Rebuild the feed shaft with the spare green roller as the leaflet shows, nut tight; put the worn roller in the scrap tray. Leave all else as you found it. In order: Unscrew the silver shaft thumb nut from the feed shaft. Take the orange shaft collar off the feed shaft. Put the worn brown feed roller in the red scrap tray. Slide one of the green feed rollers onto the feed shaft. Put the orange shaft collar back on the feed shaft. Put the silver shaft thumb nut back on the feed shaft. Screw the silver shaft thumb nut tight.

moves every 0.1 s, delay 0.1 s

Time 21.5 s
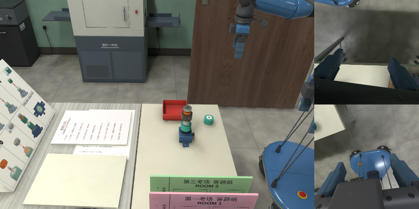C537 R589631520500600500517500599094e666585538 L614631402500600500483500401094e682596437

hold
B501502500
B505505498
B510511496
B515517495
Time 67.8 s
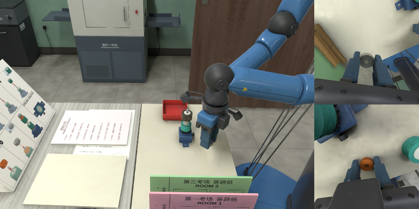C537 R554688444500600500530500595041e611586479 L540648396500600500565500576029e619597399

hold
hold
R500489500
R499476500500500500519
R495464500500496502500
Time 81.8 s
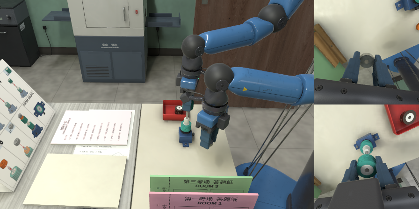C537 R529649444500600500530500595038e600579478 L540648396500600500565500576029e619597399

R500505500
R500505500
R500505500
R500504500500499500500
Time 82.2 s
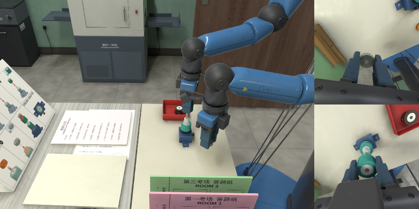C537 R529651444500600500530500595038e600579478 L540648396500600500565500576029e619597399

R500503500500493500500
R500503500500485500500
R500502500500482500500
R500502500500482500500
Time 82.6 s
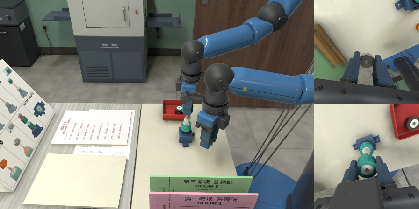C537 R528653444500600500512500599038e599578478 L540648396500600500565500576029e619597399

R500502500500482500500
R500503500500483500500
R500503500500490500500
R501504500
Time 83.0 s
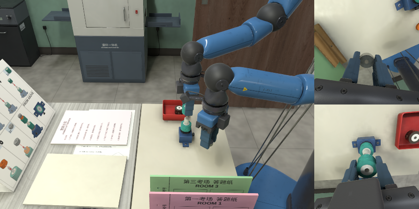C537 R528654444500600500489500599038e599578478 L540648396500600500565500576029e619597399

R501504500
R500505500500500500500
R500505500
R500504501
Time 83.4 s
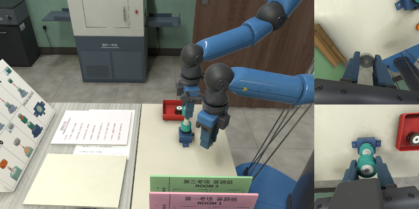C537 R528656444500600500489500599038e598577477 L540648396500600500565500576029e619597399

R501505501
R500505500
R500505500
R500504500
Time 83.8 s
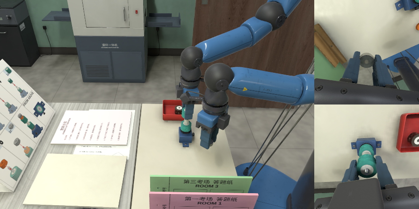C537 R528659444500600500489500599038e597577477 L540648396500600500565500576029e619597399

R500504500
R500504500
R500504500
R500504500
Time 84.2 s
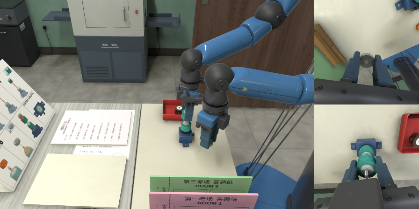C537 R528661444500600500489500599038e597576477 L540648396500600500565500576029e619597399

R500503500
hold
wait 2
R501501500500500500515
hold
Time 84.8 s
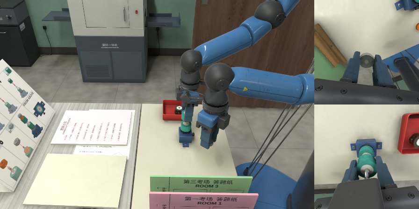C537 R528661444500600500489500599038e596576476 L540648396500600500565500576029e619597399

hold
hold
hold
hold
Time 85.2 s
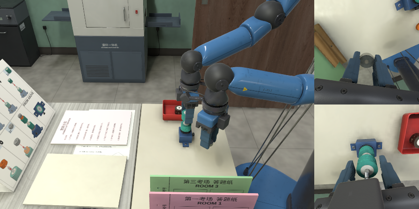C537 R529661444500600500489500599053e596576476 L540648396500600500565500576029e619597399

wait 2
R500490500
R500480500
R500471500
R503467501500501500497
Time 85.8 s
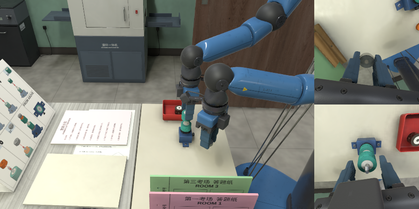C537 R528654444500600500489500599053e599578478 L540648396500600500565500576029e619597399

R514475501500506500500
R526491501500512499500
R531508501500515499500
R532521501500515500500
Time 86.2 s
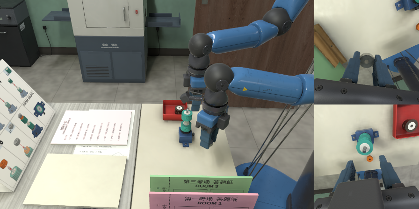C537 R538649444500600500504500600050e608585481 L540648396500600500565500576029e619597399

R528532501500513500500
R523540501500511500500
R520544500500509500500
R519544500500509500500
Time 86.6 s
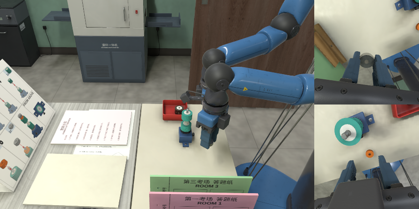C537 R549665444500600500522500598050e616589483 L540648396500600500565500576029e619597399

R515539500500507500500
R512534501500505500500
R506526500
R502517500499501500500
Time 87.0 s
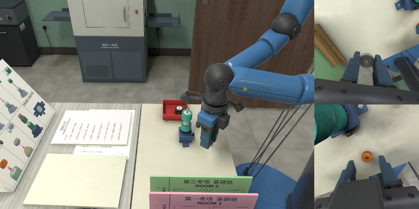C537 R554680445500600501529499596050e616588482 L540648396500600500565500576029e619597399

R500508500
hold
hold
hold
hold
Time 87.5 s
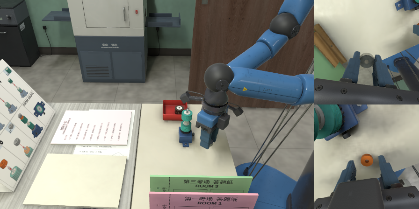C537 R554683444500600500530500595050e614587481 L540648396500600500565500576029e619597399

hold
R501505500
R501510500
R501510500
R500508500
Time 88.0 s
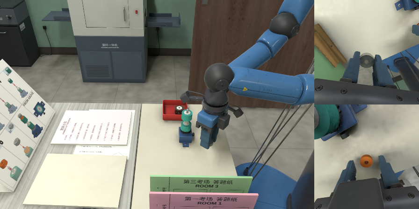C537 R554685445500600500530500595050e613587481 L540648396500600500565500576029e619597399

R500505500
hold
hold
hold
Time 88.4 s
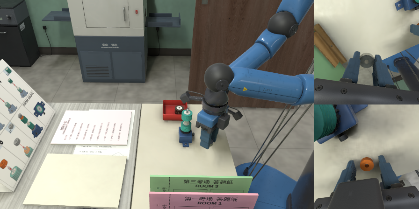C537 R554688444500600500530500595050e611586479 L540648396500600500565500576029e619597399

R501500500500500500460
R501500500500500500460
R500500500500500500460
R500499500500500500460
hold
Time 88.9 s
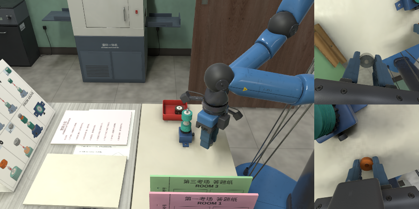C537 R554687444500600500530500595026e612586479 L540648396500600500565500576029e619597399

R500500500
hold
hold
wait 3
R500490500
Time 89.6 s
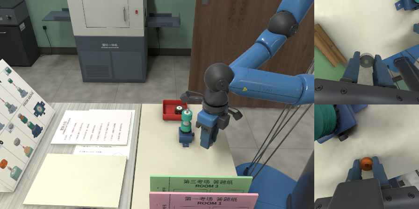C537 R554688444500600500530500595026e611586479 L540648396500600500565500576029e619597399

R499479500
R496469500
R492461500
R488456500
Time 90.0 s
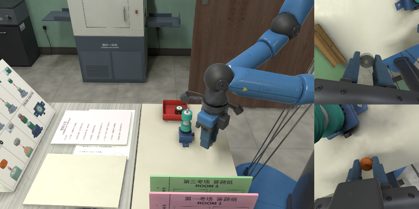C537 R553679444500600499530501595026e616588482 L540648396500600500565500576029e619597399

R485454499
R483454499501500500500
R481455499
R475462499
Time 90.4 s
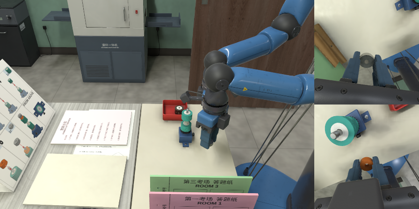C537 R546657444500600500530500595026e614588483 L540648396500600500565500576029e619597399

R468470499
R468483499
R471495499
R481503499
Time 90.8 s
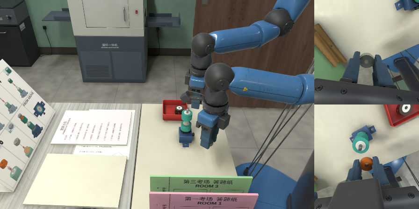C537 R534647444500600500530500595026e605583480 L540648396500600500565500576029e619597399

R490505500
R497504501
hold
R501500500
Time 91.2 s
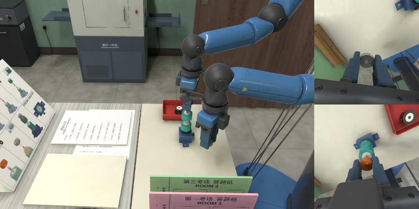C537 R529648444500600500530500595026e600579478 L539648396500600500565500576029e619597399

hold
hold
R500502500
R501504500
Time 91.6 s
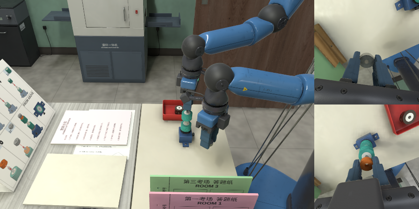C537 R529649444500600500530500595026e600579478 L540648396500600500565500576029e619597399

R501505500
R500505500
R500505500
R500505500
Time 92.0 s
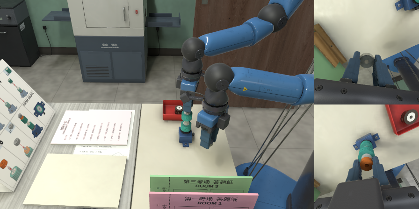C537 R529651444500600500530500595026e600579478 L540648396500600500565500576029e619597399

R500504499
R500504500500499500500
R500504500500493500500
R500503500500486500500
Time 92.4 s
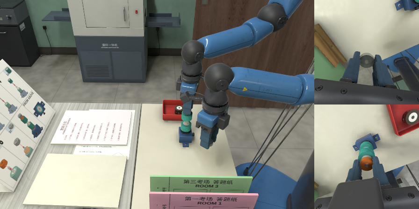C537 R529653444500600500525500597026e599578478 L540648396500600500565500576029e619597399

R500502500500482500500
R500502500500481500500
R500502500500482500500
R500502500500484500500
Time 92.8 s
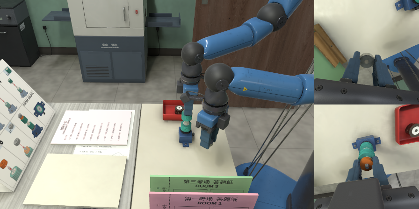C537 R529654444500600500498500600026e599578478 L540648396500600500565500576029e619597399

R500503500500490500500
R501503500
R501502500
R500502500500500500500
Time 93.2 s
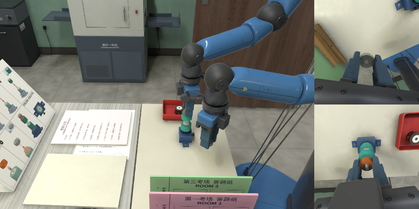C537 R529655444500600500489500599026e599578477 L540648396500600500565500576029e619597399

hold
hold
R500500500
hold
hold
